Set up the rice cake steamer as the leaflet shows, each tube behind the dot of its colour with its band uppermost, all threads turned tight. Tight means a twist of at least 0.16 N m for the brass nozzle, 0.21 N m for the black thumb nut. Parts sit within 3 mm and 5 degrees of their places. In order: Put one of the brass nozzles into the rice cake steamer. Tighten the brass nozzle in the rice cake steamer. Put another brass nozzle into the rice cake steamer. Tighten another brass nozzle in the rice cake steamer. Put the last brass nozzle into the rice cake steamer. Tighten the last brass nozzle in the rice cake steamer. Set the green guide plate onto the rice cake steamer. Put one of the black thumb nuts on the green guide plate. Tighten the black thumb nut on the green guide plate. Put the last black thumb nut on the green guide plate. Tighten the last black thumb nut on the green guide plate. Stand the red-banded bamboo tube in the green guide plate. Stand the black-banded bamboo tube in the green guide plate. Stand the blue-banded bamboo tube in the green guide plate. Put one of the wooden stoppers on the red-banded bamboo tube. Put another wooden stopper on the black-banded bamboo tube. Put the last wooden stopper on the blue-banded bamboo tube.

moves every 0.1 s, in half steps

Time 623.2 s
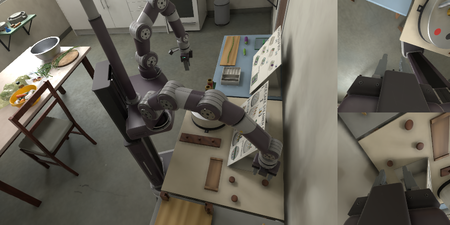C547 R563741355498600501415498553048e515642381 L494722546500600500481500402036e470601531

R537594514497488497500
R524576518497490497500
R512558513
R504544507
R501528502
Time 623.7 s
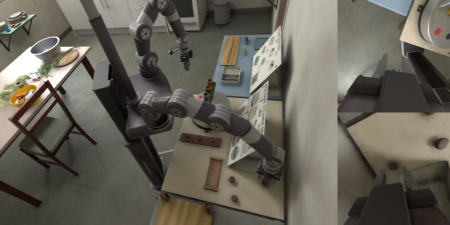C547 R569761358499600500412499547048e520661382 L493722546500600500481500402036e470601531

R499516502
R499508502
hold
R498498501
hold
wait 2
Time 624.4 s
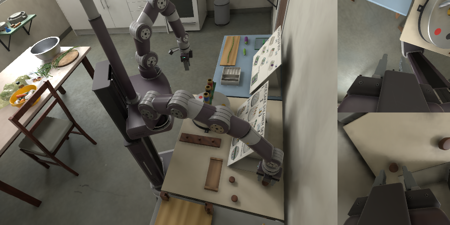C547 R569763358500600500412500547048e521663382 L493722546500600500481500402036e470601531

hold
R497498503
hold
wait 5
R499506502
R501514502
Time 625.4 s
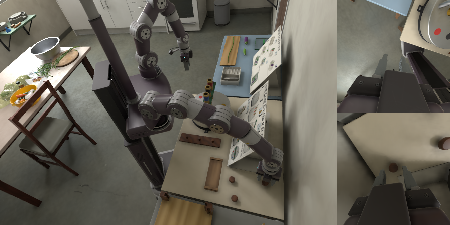C547 R569764359500600500412500547048e521663382 L493722546500600500481500402036e470601531

R501526502500498500500
R501532502
R501528502
R498518501
hold
